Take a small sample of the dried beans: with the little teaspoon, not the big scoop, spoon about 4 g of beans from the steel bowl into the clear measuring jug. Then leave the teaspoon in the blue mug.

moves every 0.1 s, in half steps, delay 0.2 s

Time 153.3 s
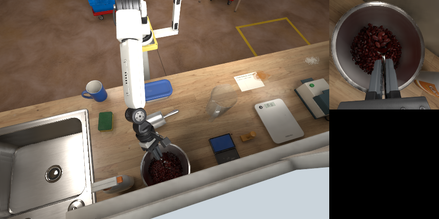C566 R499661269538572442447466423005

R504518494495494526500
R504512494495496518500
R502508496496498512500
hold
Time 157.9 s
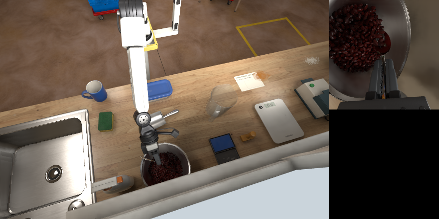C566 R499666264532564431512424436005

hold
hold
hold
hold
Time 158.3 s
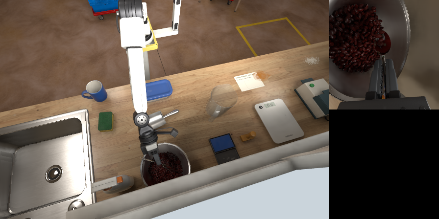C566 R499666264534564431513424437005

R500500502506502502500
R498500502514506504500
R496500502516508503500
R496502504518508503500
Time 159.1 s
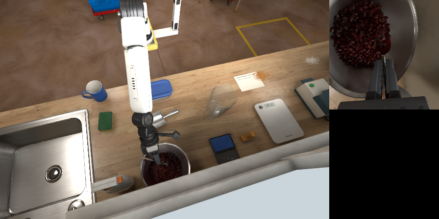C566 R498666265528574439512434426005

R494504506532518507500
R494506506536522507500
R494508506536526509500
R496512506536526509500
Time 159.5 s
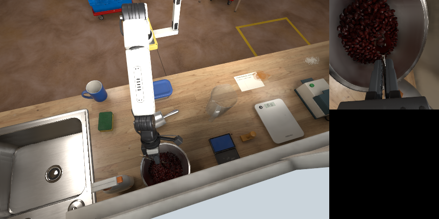C566 R497667266519585452505450414005

R500518504532526509500
R506528502526520507500
R512536500518514503500
R516538497
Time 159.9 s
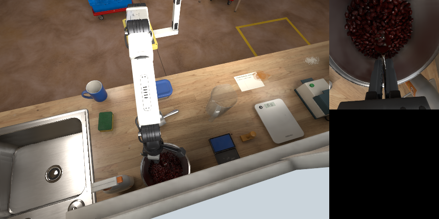C566 R496669267506596473490474404005

R520536493502502498500
R522528491500502496500
R524522493500502494500
R522514493500502488500
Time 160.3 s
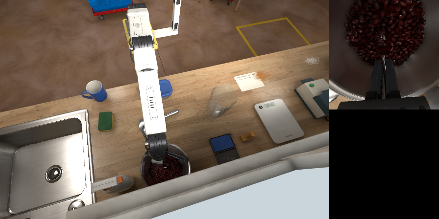C566 R499677267503598481484481403005

R518510493499504480500
R514506496501506474500
R510502498501508472500
R506498496501508470500
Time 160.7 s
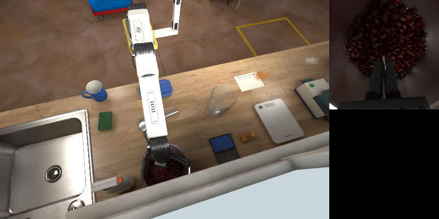C566 R504680265512597480480483404005

R506492496501508468500
R506486498501506472500
R504480498499504478500
R506478498497502484500
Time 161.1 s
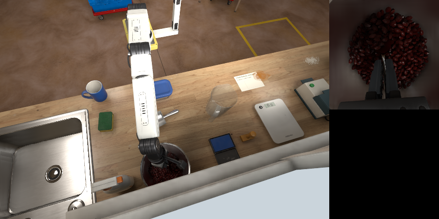C566 R506680264532593480471489405005

R504476500498500486500
R500474500495500484500
R496472500493500480500
R494472502493500476500
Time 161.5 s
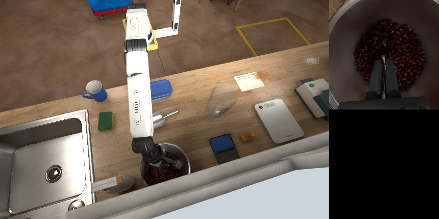C566 R507675264544587478469492405005

R490472504491500472500
R486468504489500472500
R484464505489500472500
R480460507491500476500
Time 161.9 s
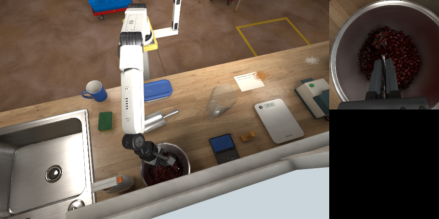C566 R505669265558577474467492406005

R476458509493500480500
R470456511496500486500
R468462511498498490500
R472472509
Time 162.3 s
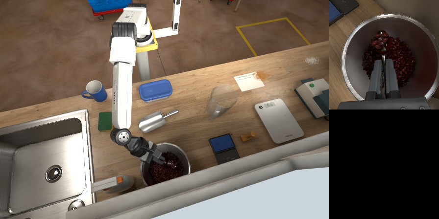C566 R501661266570564468465492407005

R480482507500500498500
R490492504
hold
hold
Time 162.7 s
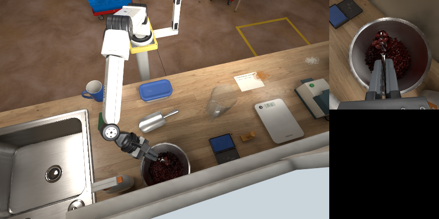C566 R495655268573560468466492406005

hold
R502500502
R508498510504500498500
R519496519506498498500
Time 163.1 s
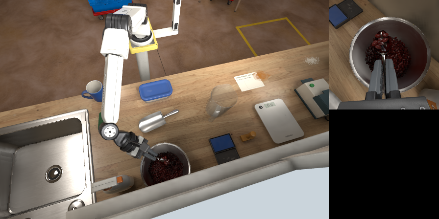C566 R495654268573560468465492406005

R533494535512496496500
R546492550516496495500
R558490564514494496500
R569488574512494496500
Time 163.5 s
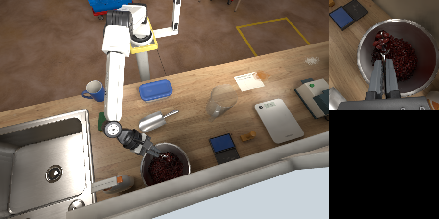C566 R499654272575560472467497406005

R573488580508494498500
R575490581504494500500
R575492583502494500500
R575492583500494500500
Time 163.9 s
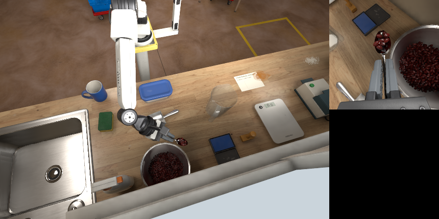C566 R513651287577560480470506405005

R575494583500494500500
R575496581500494500500
R573500582500494498500
R573500582500494498500
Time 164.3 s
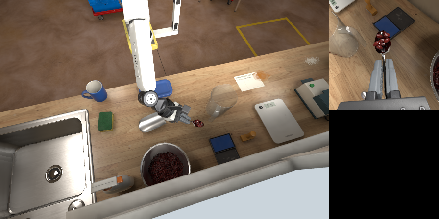C566 R529650305578560483474507404005

R573502580500494500500
R569502576500494500500
R562504568502494500500
R556504560
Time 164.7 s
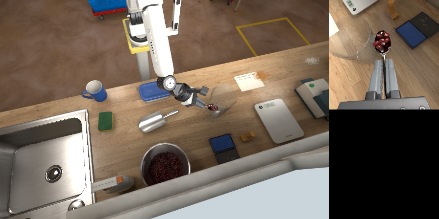C566 R545650323579560487478507403005

R546504550500496500500
R537502541
R527502529
R517502519500498500500
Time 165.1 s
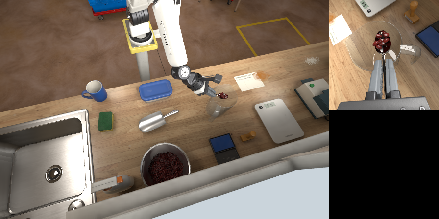C566 R557651336579560490482507402005

hold
R502500502
hold
hold
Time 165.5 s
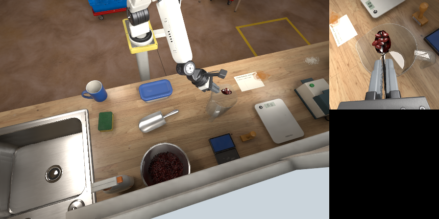C566 R561651340579560490483507402005

R502500504512508498500
R502502508524518497500
R504504512540530497500
R504504514554538494500
R507502516564544492500
